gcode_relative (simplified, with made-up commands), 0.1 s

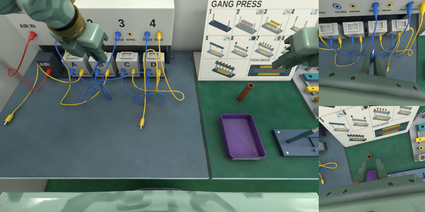R 466 -340 212, 35 0 -94, 0 -100 0, 26. L 505 175 201, 32 -11 -94, -30 -95 1, 12. Base. Head 0 59. Camera 154 0 508, 51 0 -86, 0 -100 0

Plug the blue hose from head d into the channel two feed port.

T2 G91 G1 X13.5 Y17.8 Z0.8 A0.1 B0.2 C3.2 S0.0
